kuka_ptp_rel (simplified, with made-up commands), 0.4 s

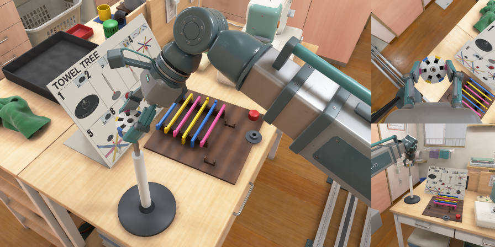R joints 8 105 36 37 28 -81 130, 660 26 350, 43 41 -80, 69 -72 0, 56. Torso joints 706. Camera 360 331 808, 33 -58 -74, -87 -50 0

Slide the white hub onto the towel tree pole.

PTP_REL {A1 0.30, A2 -1.56, A3 -1.3, A4 -1.3, A5 0.58, A6 1.01, A7 -0.78}
GRIP(46.7)
